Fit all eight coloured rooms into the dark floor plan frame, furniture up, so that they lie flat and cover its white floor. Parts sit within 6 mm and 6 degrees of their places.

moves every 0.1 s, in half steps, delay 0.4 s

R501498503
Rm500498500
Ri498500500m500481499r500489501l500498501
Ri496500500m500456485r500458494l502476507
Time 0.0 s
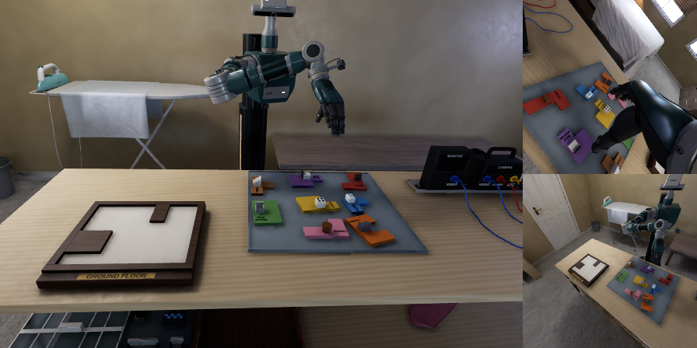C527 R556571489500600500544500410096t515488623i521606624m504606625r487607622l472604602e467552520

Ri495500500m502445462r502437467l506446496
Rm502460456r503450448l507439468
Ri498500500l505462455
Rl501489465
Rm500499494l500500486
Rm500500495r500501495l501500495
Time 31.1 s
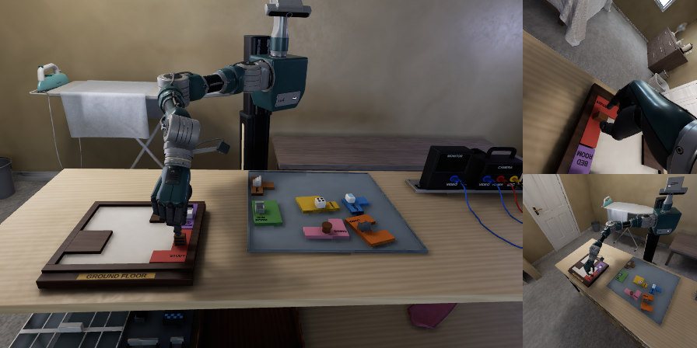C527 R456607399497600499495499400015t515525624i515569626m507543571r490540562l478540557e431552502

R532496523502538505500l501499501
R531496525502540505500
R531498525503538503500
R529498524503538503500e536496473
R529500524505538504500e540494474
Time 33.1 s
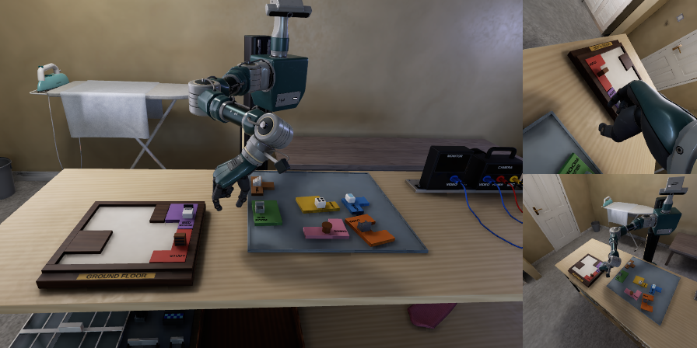C527 R482605418494598517407500464022t515521624i515573626m507544574r490540566l479539560e459553486

B511517500
B518527500
B524536500
B530544500
B534550500
B537555500
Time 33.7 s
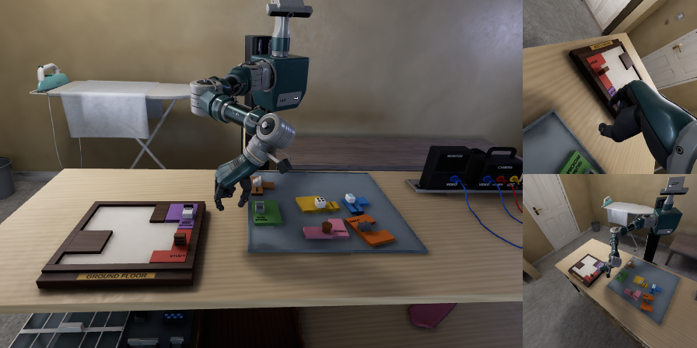C527 R485605419494598517406500465022t515521624i515573626m507544574r490540566l479539560e462553487

B539558500
B540560500
B541561500
B540560500
B539558500
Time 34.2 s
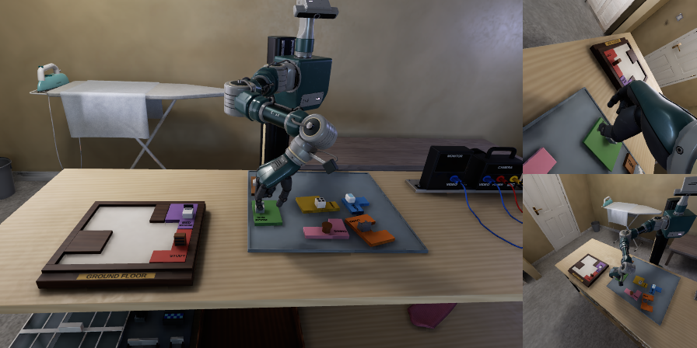C527 R512605420494598517406500465022t515521624i515573626m507544574r490540566l479539560e489553488

B536553500
B533548500
B528541500
B523534500
B517526500
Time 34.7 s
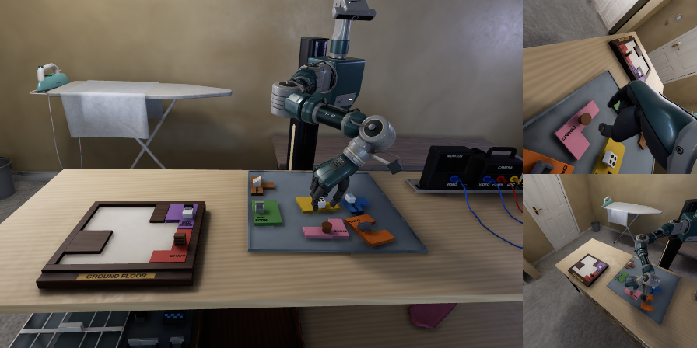C527 R548605423494598517406500465022t515521624i515573626m507544574r490540566l479539560e524553491

B511517500
hold
hold
hold
hold
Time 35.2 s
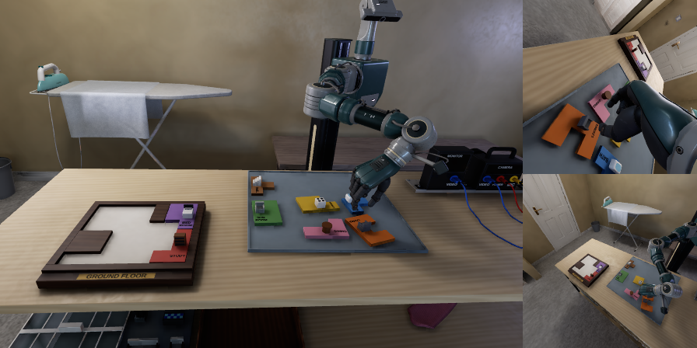C527 R572605425494598517406500465022t515521624i515573626m507544574r490540566l479539560e548553493

hold
hold
hold
hold
hold
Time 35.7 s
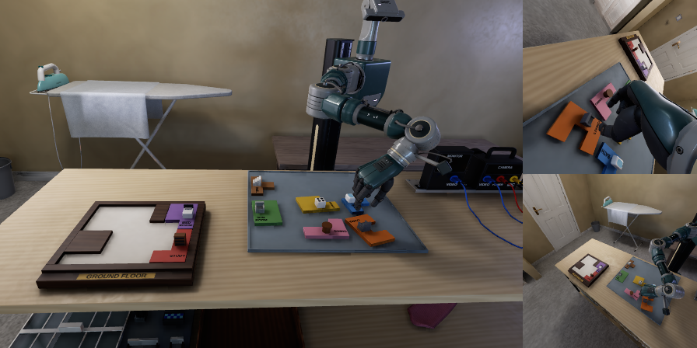C527 R573605425494598517406500465022t515521624i515573626m507544574r490540566l479539560e550553493

R500512504
R503526503
R503536503
R503534503
R500534504498502499500
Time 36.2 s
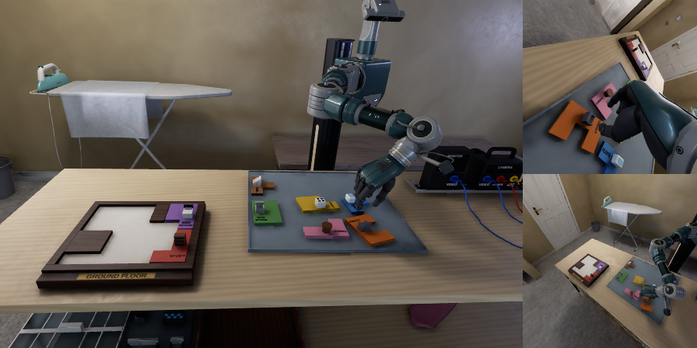C527 R574605425494598517406500465022t515521624i515573626m507544574r490540566l479539560e550553493

R502534505
R500534504
R500534504t500503500i500496500
R499528504t500505500i500494500
R500520504t500505500i500494500
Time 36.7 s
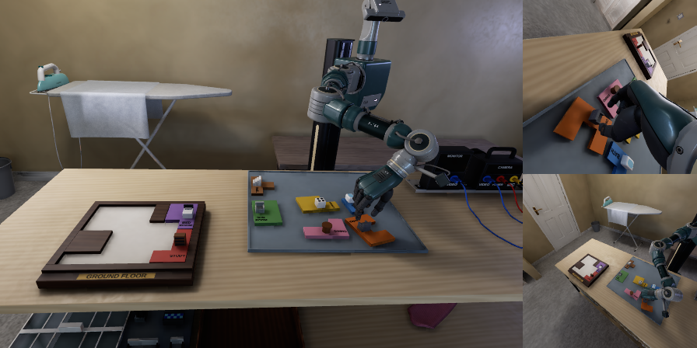C527 R574614425494598517406500465022t515521624i515573626m507544574r490540566l479539560e551556493

R501510503t500504500i500494500
Rt500504500i500494500
Rt500499500i500494500
Rt500504499i500495498
Rt501511497i502489496m500500498r500500497l500501498
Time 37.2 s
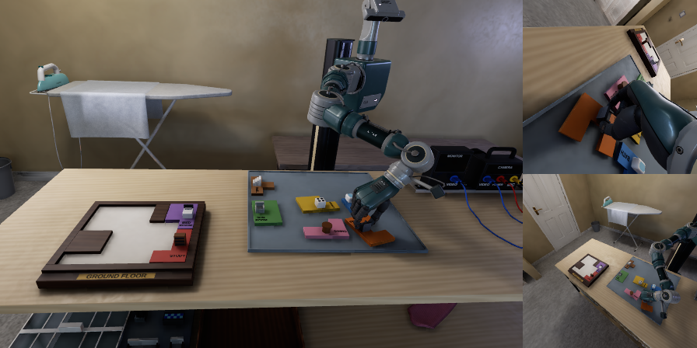C527 R574621425494598517406500465014t515526624i515567626m507544574r490540566l479539560e552559493

Rt502519495i503485495m500500497l501500497
Ri503484495m500500497r500500497l501500497
Rt501518495m500500497r500500497l501500498
Ri502483494m500500497r500500497l500500498
Rm500500497r500500497l500500498
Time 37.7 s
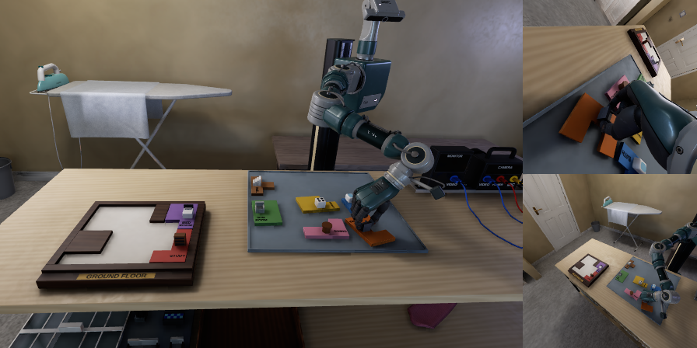C527 R574621425494598517406500465012t515527624i516563625m507544573r490540565l479539558e552559493

Rt502517495m500500497r500500497l500500498
R499498502
Rm500500497r500501497l500501498
R499498502
Rm500500497l500501498
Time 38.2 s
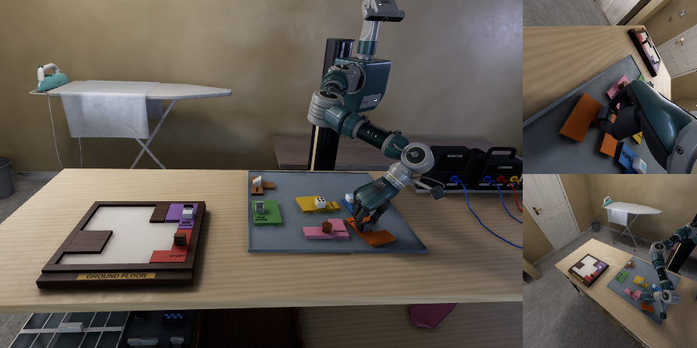C527 R574621425494598517406500465011t515528624i516563625m507544568r490540560l479539555e552559493

hold
Rm500501498r500501499l500501499
R501490503
R501478503
R501458503500496500500r499502499
R501442503500490500500
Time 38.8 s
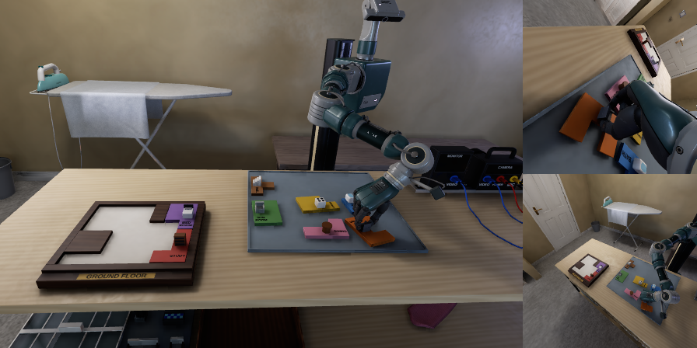C527 R574621425494598517406500465011t515528624i515563625m507544563r490541557l478541551e552559493

R502436501500482500500
R504444500500470500500e478474507
R506460500500462500500
R506470500498460499500
R506478500498460499500
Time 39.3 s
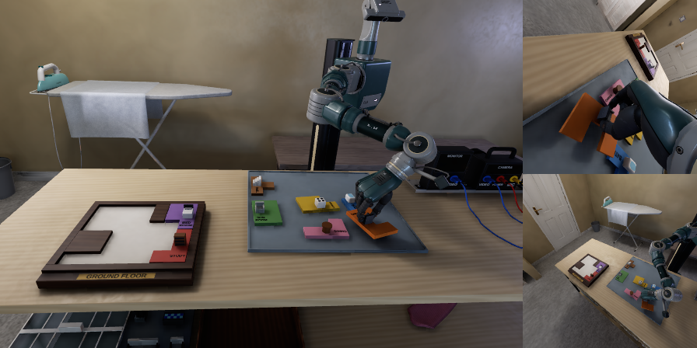C527 R574613425493598516408500461011t515528624i515563625m507545563r490543556l478541551e551557493

R506480500498460499500
R506484500498460499500
R507486498498460499500
R506488500500460500500
R506490500500460500500
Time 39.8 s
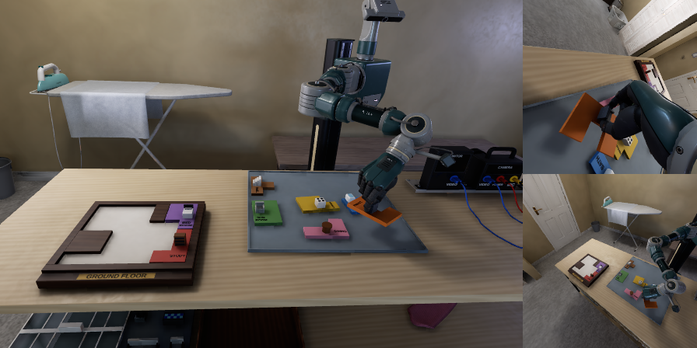C527 R576605424489599513425500434011t515528624i515563625m507545563r490543556l478541551e544553496

R506492500499460497500
R504492500499460497500
R504492500499460497500
R504494500498460499500
R506496500498460499500
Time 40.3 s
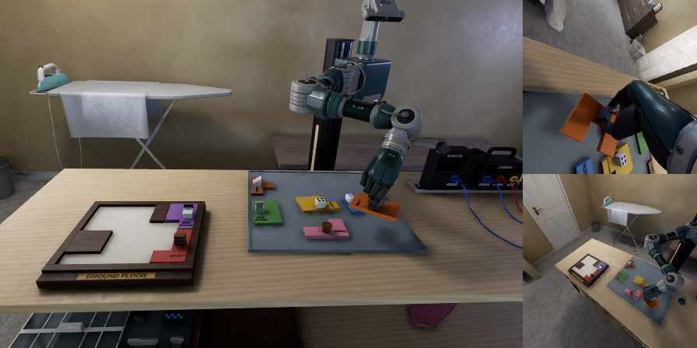C527 R577602423485599508452500412011t515528624i515563625m507545563r490543556l478541551e536552499

R506496500500460500500
R506494500501460498500
R506494500501460498500
R504496500499460497500
R504498500499460497500
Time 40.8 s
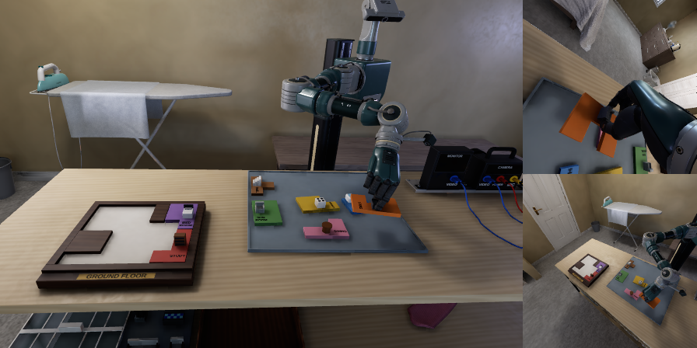C527 R578601422484599502485500401011t515528624i515563625m507545563r490543556l478541551e530552504

R504498500500460500500
R504498500500460500500
R507496498501460498500
R504496500499460497500
R504498500501460498500
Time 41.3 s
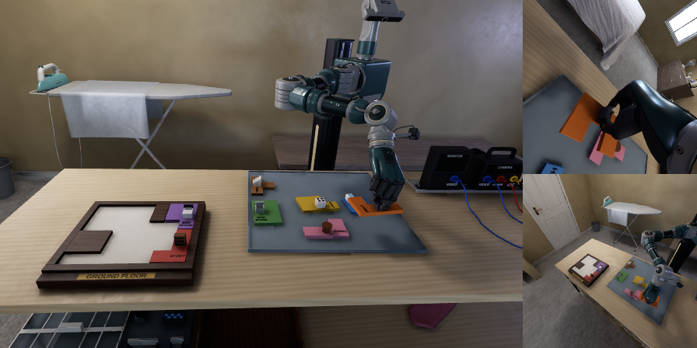C527 R579601421486599497519500402011t515528624i515563625m507545563r490543556l478541551e525552507

R504500500500460500500
R507498498500460500500e501496496
R506498500500458500500
R504496500501458498500
R503498499500460500500
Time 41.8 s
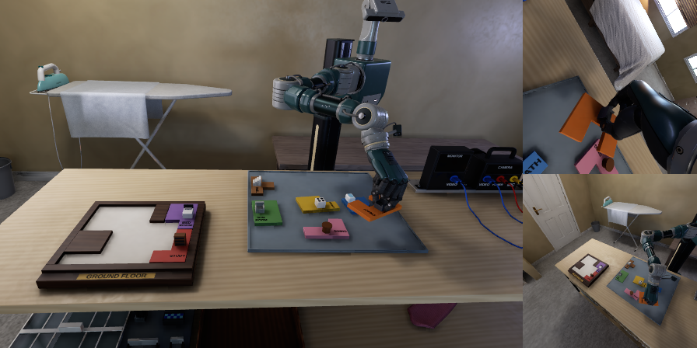C527 R581601420488599493552500414011t515528624i515563625m507545563r490543556l478541551e523552509

R503498499500460500500
R504498500500460500500
R506498500500460500500
R504498500502460501500
R504498500502458501500
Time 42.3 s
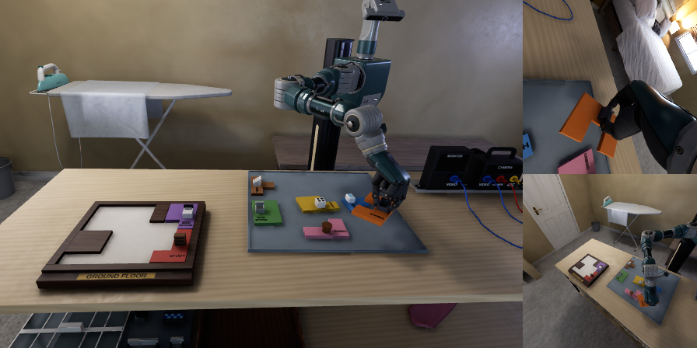C527 R582601418491599490578500437011t515528624i515563625m507545563r490543556l478541551e524552508

R505498498500458500500e536500473
R507498498500460500500
R504496500500460500500
R504498500502464501500
R503498499502468501500
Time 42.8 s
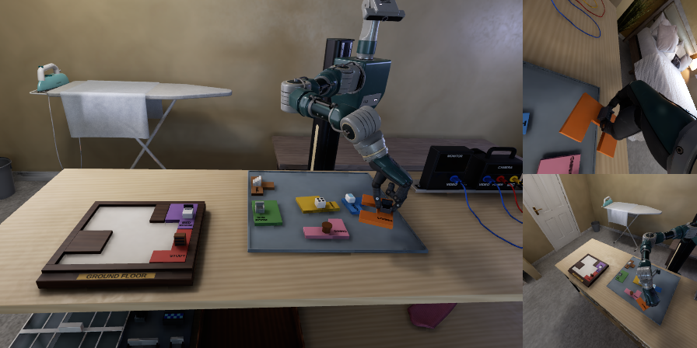C527 R583601418496599489595501468011t515528624i515563625m507545563r490543556l478541551e529553504

R504498501500476500500
R503498503500484500500
R500498504500492500500
R500498504499496502500
hold
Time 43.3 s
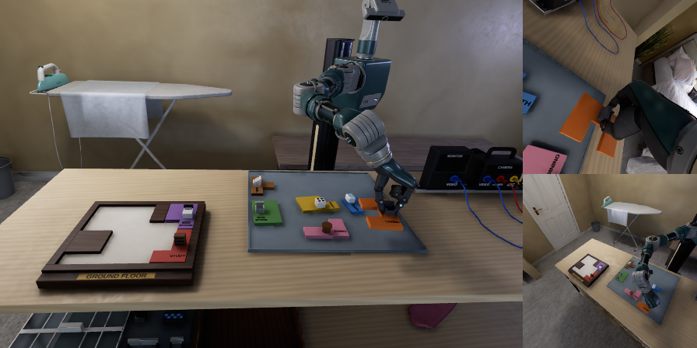C527 R585601416500599489600500499011t515528624i515563625m507545563r490543556l478541551e539553498

hold
hold
B499499500
B497496500
B494491500
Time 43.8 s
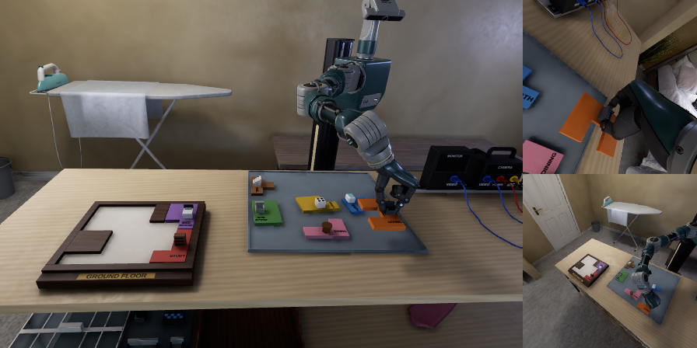C527 R585601416500599488600501505011t515528624i515563625m507545563r490543556l478541551e542553496

B490485500
R497498503 B487480500
B484476500
B481472500
B478468500
B475464499
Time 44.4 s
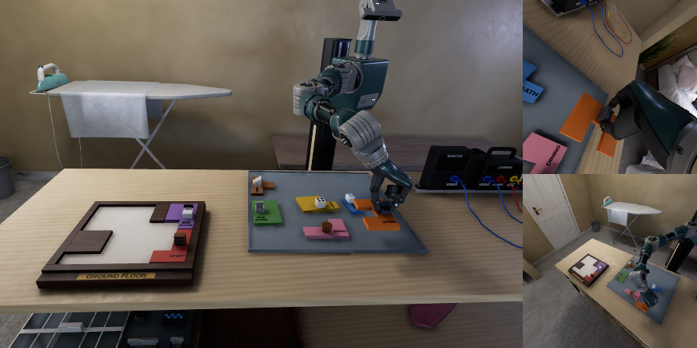C527 R580601416500599488600501505011t515528624i515563625m507545563r490543556l478541551e538553496

B473461499
B471457499
B469454500
B467451500
B465450500
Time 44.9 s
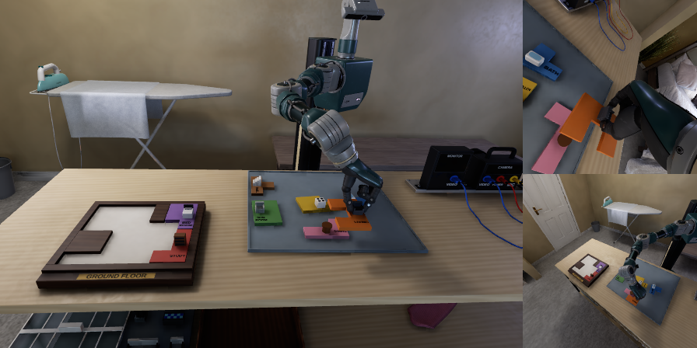C527 R561601415500599488600501504011t515528624i515563625m507545563r490543556l478541551e521553495

B464448499
B464447499
B464446499
B464446500
B463446500
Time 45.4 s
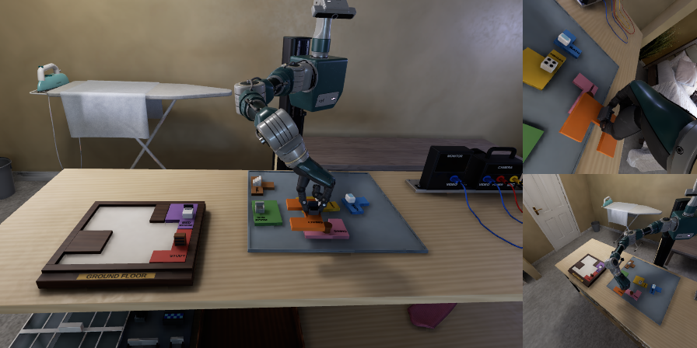C527 R532601413500599489600501504011t515528624i515563625m507545563r490543556l478541551e493553493

B463447500
B464448499
B466450499
B467452499
B469454500
